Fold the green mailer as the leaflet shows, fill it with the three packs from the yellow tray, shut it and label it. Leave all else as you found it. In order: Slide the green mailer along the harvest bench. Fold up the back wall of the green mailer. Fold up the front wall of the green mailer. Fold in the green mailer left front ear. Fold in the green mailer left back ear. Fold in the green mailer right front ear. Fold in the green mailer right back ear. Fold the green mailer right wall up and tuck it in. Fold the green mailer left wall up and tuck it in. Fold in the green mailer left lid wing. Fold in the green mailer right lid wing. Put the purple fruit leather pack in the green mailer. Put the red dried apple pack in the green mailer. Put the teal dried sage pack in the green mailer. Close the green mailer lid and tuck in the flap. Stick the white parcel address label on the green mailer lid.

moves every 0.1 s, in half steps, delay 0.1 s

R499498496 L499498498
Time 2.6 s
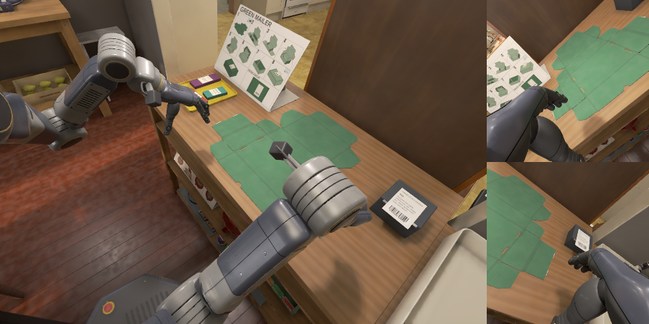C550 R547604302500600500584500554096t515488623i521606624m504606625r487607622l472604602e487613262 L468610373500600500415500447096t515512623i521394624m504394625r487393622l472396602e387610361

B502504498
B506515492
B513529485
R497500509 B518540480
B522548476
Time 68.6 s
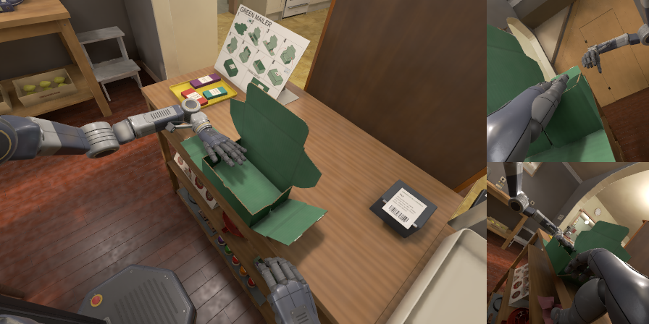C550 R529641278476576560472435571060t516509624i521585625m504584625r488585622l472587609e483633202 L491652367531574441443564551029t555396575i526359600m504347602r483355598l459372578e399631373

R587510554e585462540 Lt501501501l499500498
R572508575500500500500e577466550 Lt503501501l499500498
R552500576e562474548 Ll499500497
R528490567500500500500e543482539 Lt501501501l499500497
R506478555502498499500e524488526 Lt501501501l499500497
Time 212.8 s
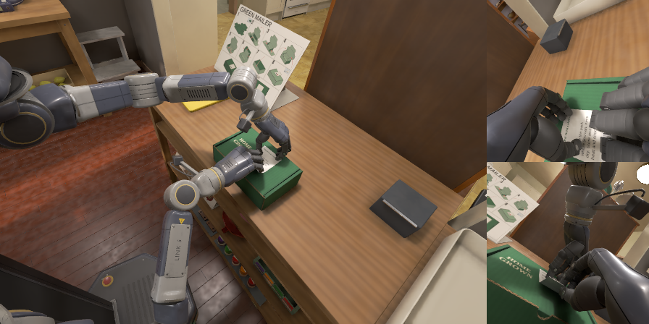C550 R514628356554570546554429545000t516543624i522553624m504555624r488553620l472553609e473646249 L529631368495600501402495518039t515480624i521426625m504426625r488425622l473423609e434600396

L496508501
hold
L496510501m500499501
L496512501499500498500
L494510502500500492500
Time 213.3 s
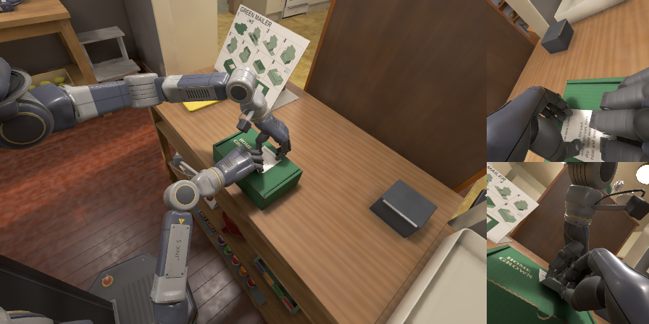C550 R514628356554570546554429545000t516543624i522553624m504555624r488553620l472553609e473646249 L529631368496600501402496517039t515480624i521426626m504426625r488425622l473423609e433601396

L494510502499500490500
L494510502499500490500
hold
L498510499499500498500
Li500500499m500500499
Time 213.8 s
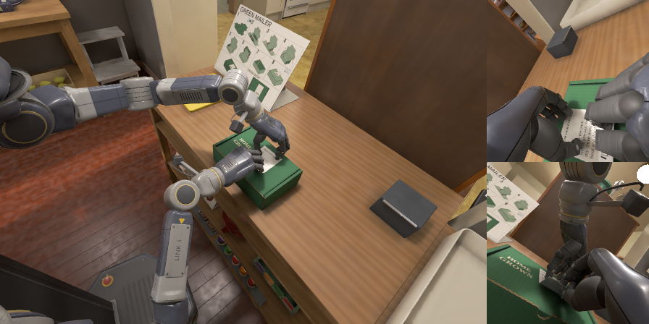C550 R514628356554570546554429545000t516543624i522553624m504555624r488553620l472553609e473646250 L528631368504600499402504517040t515480624i521425626m504425626r488425622l473423609e430604397

Lt499501500
Rt501512496i498490496m500497499 Lt499502501
hold
Rt501509497i499493497
Rt501503499i500498499m500499499
Rt501499500i501501500m500501500r500501500l500501500
Rt500498500i501502500m500502500r500502500l500503500
Rt500497500i501504500m500504500r500504500l500504500
Rt500496499i501505500m500505500r500505500l500505500 L498510501
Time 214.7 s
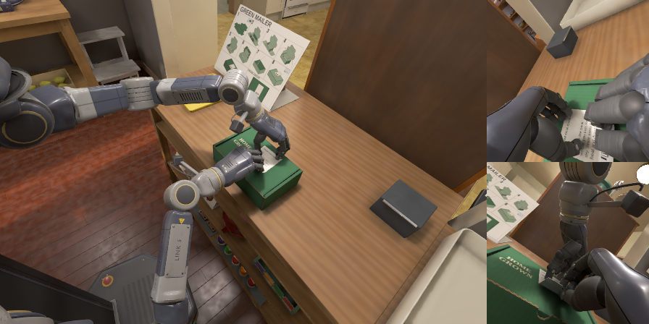C550 R514628356554570546554429545000t516540624i522555624m504556624r488554620l472555609e473646250 L528631368504600499402504517040t515480624i521425625m504425625r488425622l473423609e430604397

Rt500491499i500506500m500506500r500508501l500509500
Rt500490500i499505501m500504501
Rt499492500i499504501l500506500 Lt499503500
Rt499495500m500501501r500502500
hold
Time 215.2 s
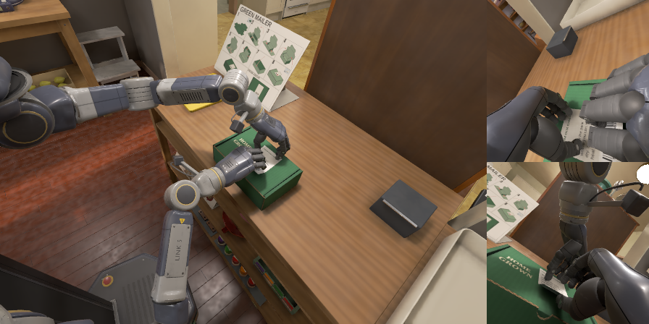C550 R514628356555570546554429545019t516528624i521562625m504563625r488563621l472565609e473646250 L528631368504600499402504517040t515480624i521425625m504425625r488425622l473423609e430604397

hold
Rt499500500 Lt498502501
R497498497t499501500 Lt499501500
Rt499502500 Lt500495500i500502500m500501500
R494498493501502502500t499502500 Lt499501500i500500501
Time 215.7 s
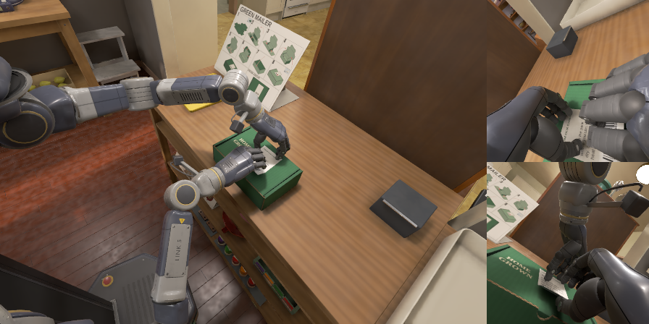C550 R514628356555570546554429545021t515527624i521563625m504563625r488564621l472565609e473646249 L528631368504600499402504517040t516480624i521425625m504425625r488425622l473423609e430604397

R489500491t499502500
R486498488t499502500 L499510498
R483498486 Lm500499500
R486498488t500501500 Li500500499
R486500489498500501500 L498508501t498500500
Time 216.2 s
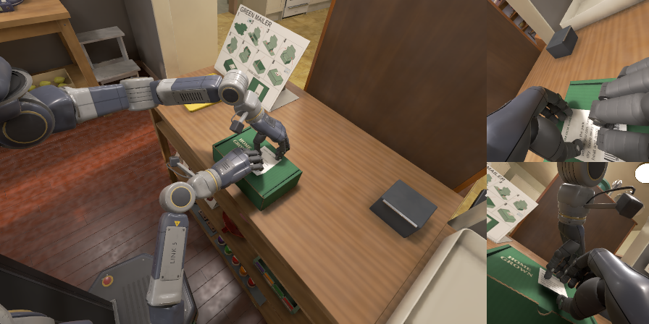C550 R511628354554570546555429544018t514530625i521563625m504563625r488564621l472565609e470647248 L528632368504600499402504517041t516481624i521425626m504426625r488425622l473423609e430604397

R478498482 L499510502t498500501
R470496469
R472490448 L498510501
R483484430 Lt497500500
R514482414
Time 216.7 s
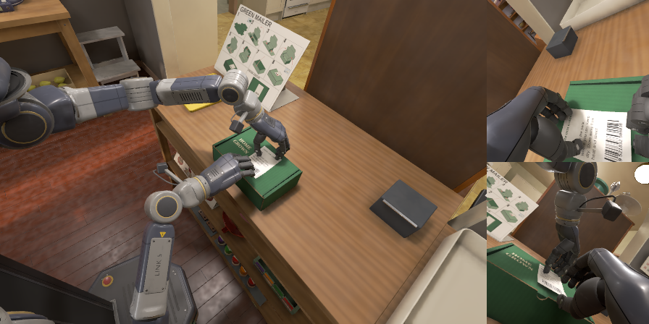C550 R505627344554571545555429545017t515530624i521563625m504563625r488564621l472565609e456652241 L528631368504600499402504517040t516481625i521425625m504425625r488425622l473423609e430604397

R546482407 Lt497500500
R559480403
R561480403 Lt497501500
R559480403
R553482411 Lt496501500
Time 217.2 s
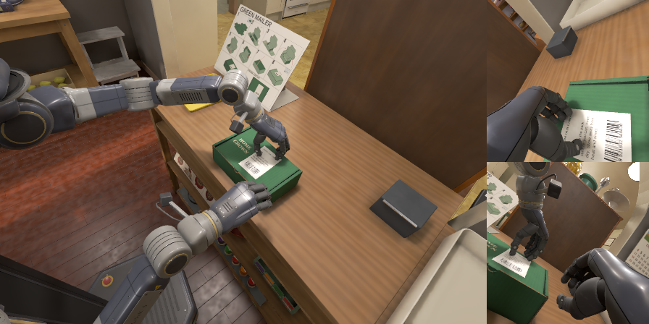C550 R518621318554571545555429544017t515530624i521563625m504563625r488564621l472565609e433652241 L528631368504600499402504517040t516481625i521425625m504425625r488425622l473423609e430604397

R532488445
hold
hold
Lt497500500
hold
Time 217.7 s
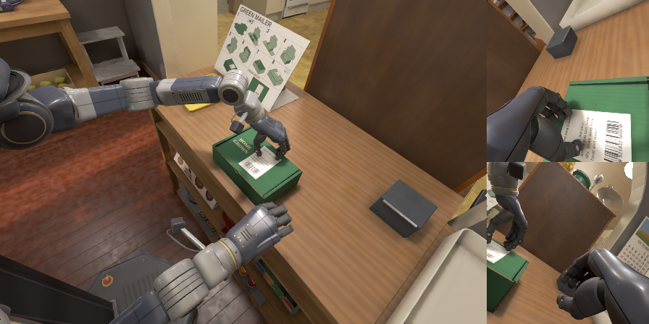C550 R524619309554571545555429545017t515530624i521563625m504563625r488564621l472565609e433652241 L528631368504600499402504517041t515481624i521425625m504425625r488425622l473423609e430604397

R500500500
L498496501
L496490501
L487486491501498498500t499500500
L468484476t502500500
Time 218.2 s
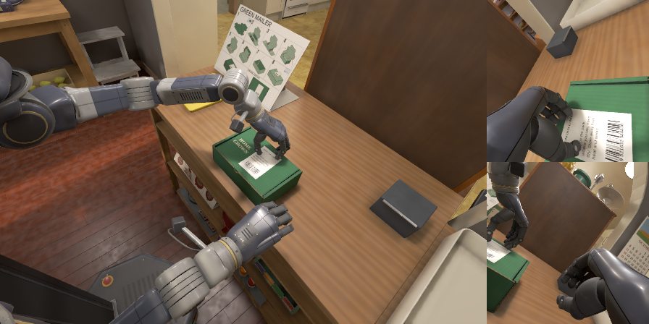C550 R524619309554571545555430545017t515530624i521563625m504563625r488564621l472565609e433652241 L526630367504600500401504516041t512481624i521425625m504425625r488425622l473423609e429604397

L458490464
L455498461
L464508471t501500500
L481518485e488510501
L494518493e492508500
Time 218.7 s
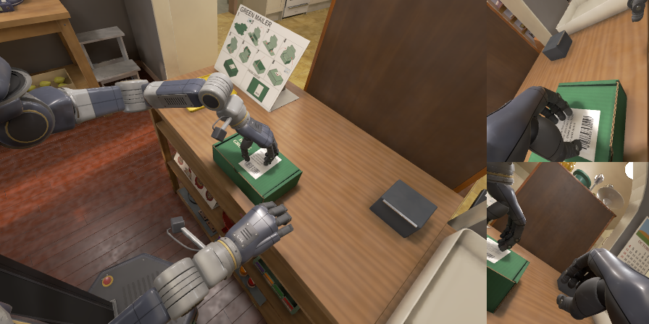C550 R524619309554571545555429545017t515530624i521563625m504563625r488564621l472565609e433652241 L518632360505600500401505516041t515481624i521425625m504425625r488425622l473423609e424608398

L497508497e498502501
hold
Lt501500500
hold
L499504498
L499506498t502500500
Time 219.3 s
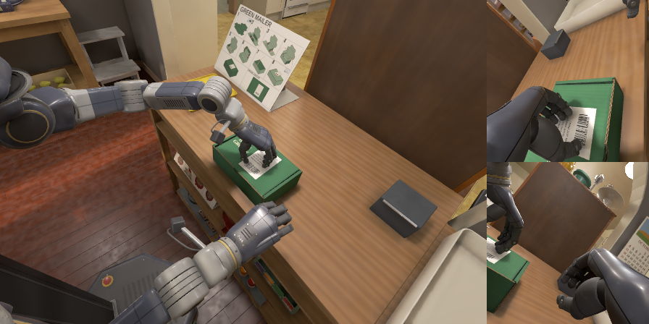C550 R524619309554571545555429545017t515530624i521563625m504563625r488564621l472565609e434652241 L518632360504600500401504516040t514480624i521425625m504425625r488425622l473423609e424608398

L499508498
hold
L501508498501500502500
L501508498500500508500t502501501
L501508498501500512500
L501506498502500514500t503501501
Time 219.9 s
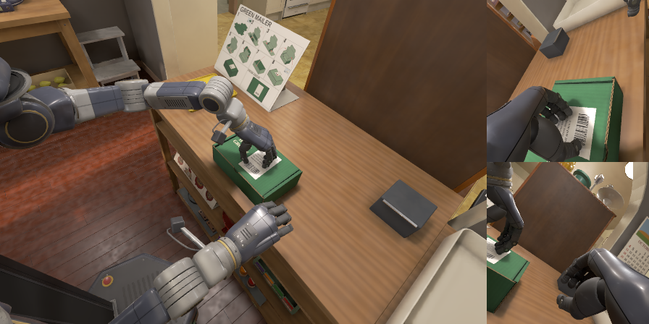C550 R524619309554571545555429545017t515530624i521563625m504563625r488564621l472565609e434652241 L518632360501600500401500516040t515481624i521426625m504426625r488425622l473423609e426606398

L499508498501500512500t501500500i500500501m500500501
Lt499499499
L498512499
hold
Lt499500500i500498501m500499501
Lm501498501
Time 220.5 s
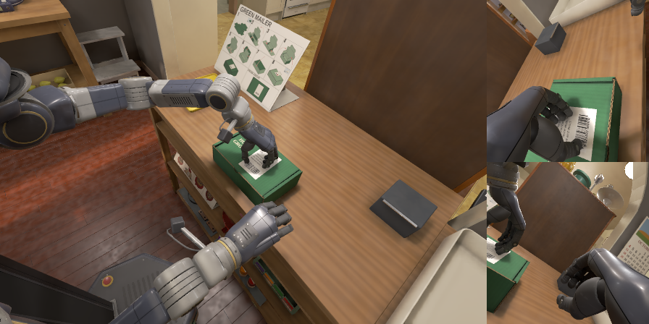C550 R524619309554571545555429545017t515530624i521563625m504563625r488564621l472565609e434652241 L518632360496600501401496516039t515480624i521427625m504427625r488425622l473423609e428604397

Li501498501
Rt500492500i500508500m500508500r500508500l501508500 L496500499t500509500i501488500m501488501r500492500l500493500
Rt500483500i500517500m500516500r500515500l501514500 L496476499t500515501i501479500m500481501r500485500l500488500
Rt500480500i500520500m500519500r500514501l500517500 L488456514t500514500i500478499m500479500
Rm500514500r500514500l501511500 L468450541i499493499m499492499
Ri500506500 L448460563i499502500m499501499e450486529
Rl500504500 L439470576i500505500l500499500e438492529
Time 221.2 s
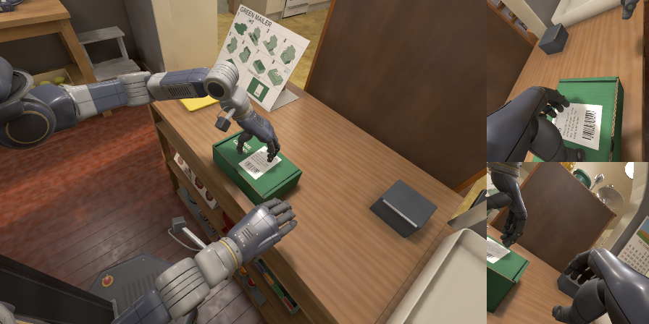C550 R524619309554571545555429545058t515510625i521584625m504583625r488582622l473584609e433652241 L513623366495600501401494516074t515495624i521407625m504407625r488411622l473411609e423600401

L437476581m500503500e434500524
L437478583l500498500e435504519
L438478581e438500516
L438478581e441498513
L452482562e457496509
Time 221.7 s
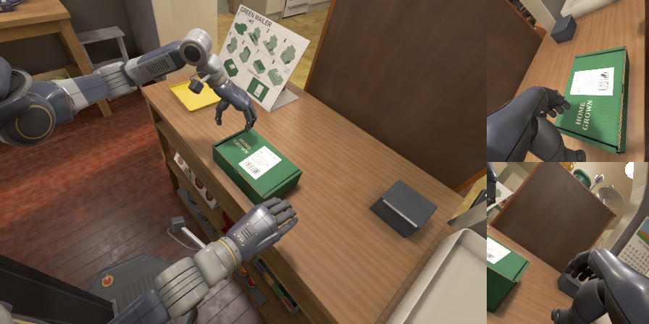C550 R524619309554571545555429545061t515509625i521584625m504584625r488585621l473587609e433652241 L496617389495600501401495516071t515496624i521411625m504410625r488410622l473410609e405601407

L477490528
hold
hold
hold
hold
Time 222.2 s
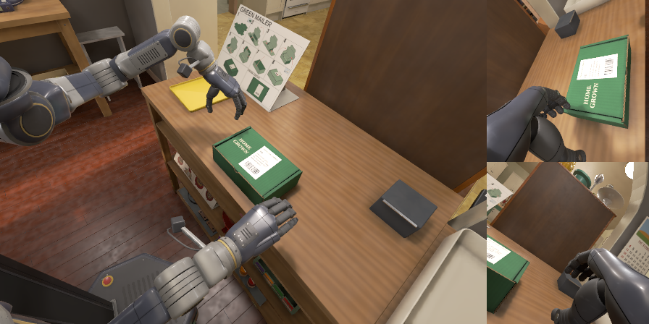C550 R524619309554571545555429545061t515509625i521584625m504584625r488585621l473587609e433652241 L492615395494600501401494516071t515496624i521411625m504410625r488410622l473410609e403600407

L535506464500486500500
L571514431501472502500
L585516414501466504500
L585516414501466502500e591480477
L584516417500466500500e593480468
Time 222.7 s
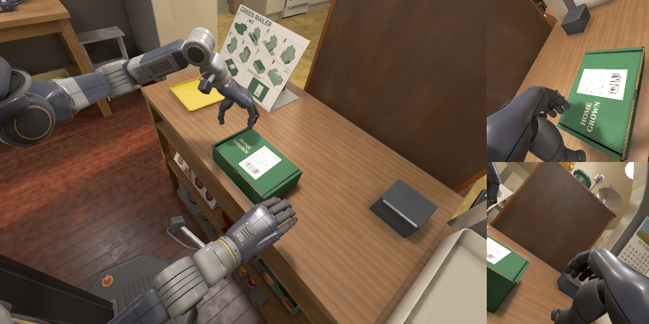C550 R524619309554571545555430545061t515509625i521584625m504584625r488585621l472587609e433652241 L507618381492600500400492496071t515496624i521411625m504411625r488410622l473410609e420597404

L576518425500468500500e591482461
L552528445500478500500
L528540469500488500500
L511544488500494500500
L501538496
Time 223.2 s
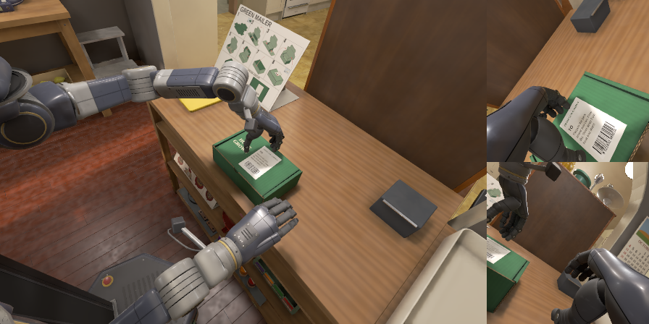C550 R524619309554571545555429545061t515509625i521584625m504584625r488585621l472587609e433652241 L522627367491600498404491475071t515496624i521410625m504411625r488410622l473410609e434598396

L496522499
hold
L498502501
hold
hold
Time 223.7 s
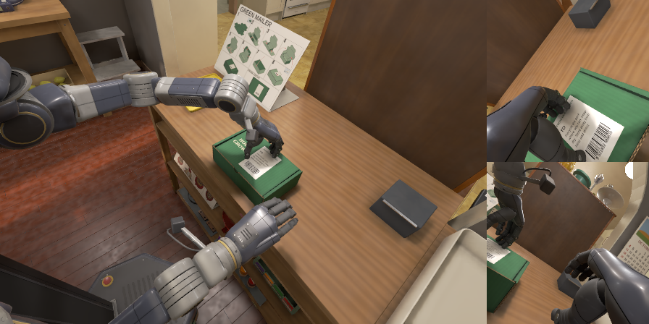C550 R524619309554571545555429545061t515509625i521584625m504584625r488585621l472587609e433652241 L522631367492600498404492475070t515496624i521411625m504411625r488410622l473410609e434599396

L498504499
L498506499
L496508499m500499501
hold
L498510499
hold
Lm500498501
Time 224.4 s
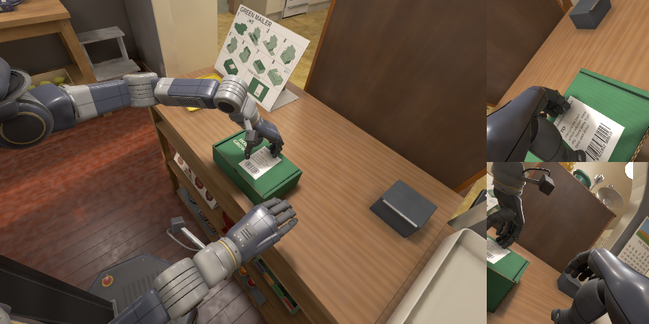C550 R524619309554571545555429545061t515509625i521584625m504584625r488585621l472587609e433652241 L522631367493600499404493475070t515496624i521411625m504412625r488410622l473410609e433600396

L496510499
hold
Lm500497501
Li499500501
Lm500497502
L500496500500500500500
L498478501499500504500m500497501
L489458505
L461450524i501500499m500501499
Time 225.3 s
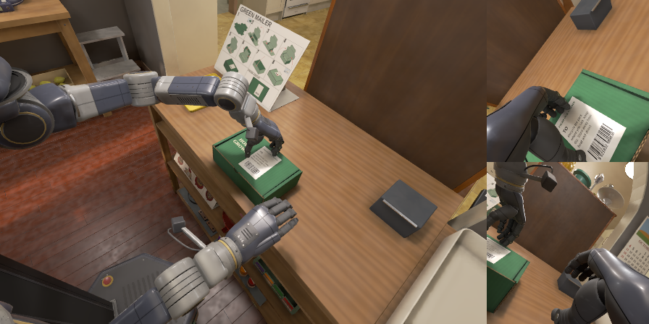C550 R524619309554571545555430545061t515509625i521584625m504584625r488585621l472587609e433652241 L522627367492600498404492475071t515496624i520411626m504409626r488410622l473410609e434598396

L433454547m500502499e446490535
L418460562e428496538
L413466565e420502534
L413470565e417506529
L413472565e417506523
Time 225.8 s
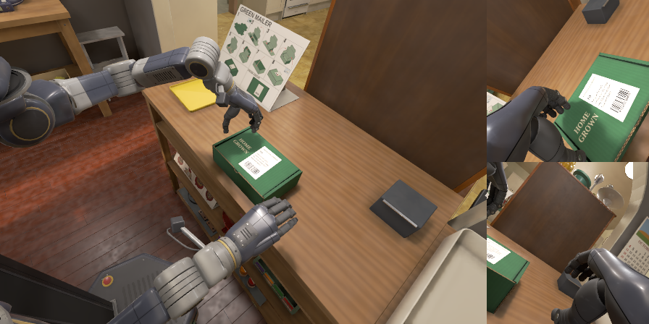C550 R524619309554571545555429545061t515509625i521584625m504584625r488585621l472587609e433652241 L500616384492600498404492475070t515496624i521411625m504411625r488410622l473410609e414597406

L412470564e418502518
L418472560e424500512
L450482536
L484494509
hold
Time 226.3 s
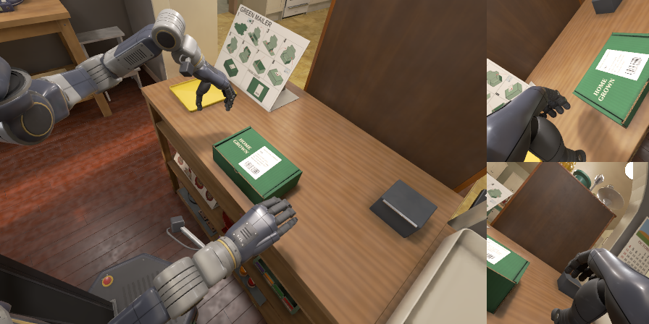C550 R523619309554571545555429545061t515509625i521584625m504585625r488585621l472587609e433652241 L484611396492600498404492475070t515496624i521411625m504411625r488410622l473410609e399598408

hold
hold
hold
hold
L499498498
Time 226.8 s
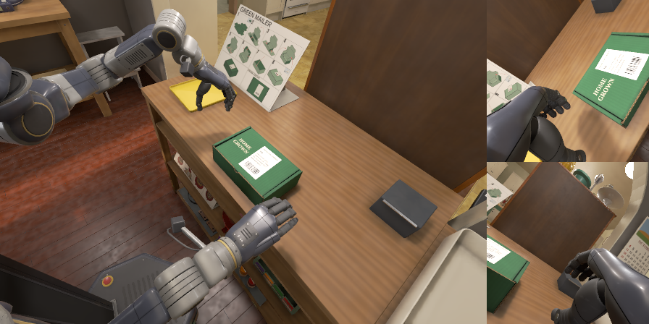C550 R524619309554571545555429545061t515509625i521584625m504585625r488585621l472587609e433652241 L484611396491600498404491475070t515496624i521411625m504411625r488410622l473410609e399598408

hold
hold
hold
hold
hold
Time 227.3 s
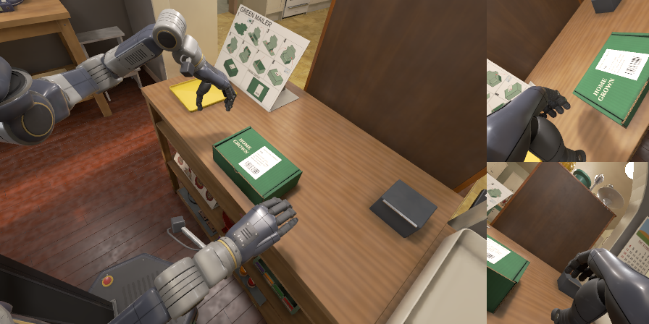C550 R524619309554571545555429545061t515509625i521584625m504585625r488585621l472587609e433652241 L484611396491600498404491475070t515496624i521411625m504411625r488410622l473410609e399598408

hold
hold
hold
hold
hold
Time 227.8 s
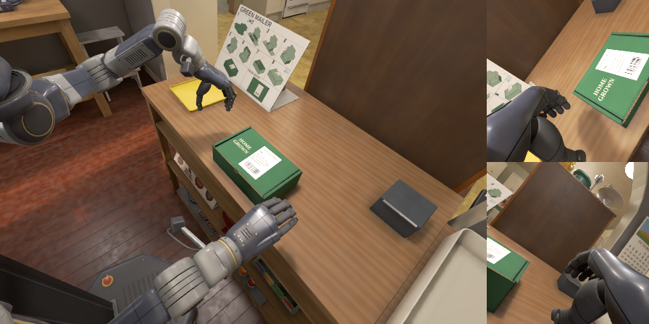C550 R524619309554571545555429545061t515509625i521584625m504585625r488585621l472587609e433652241 L484611396491600498404491475070t515496624i521411625m504411625r488410622l473410609e399598408

done
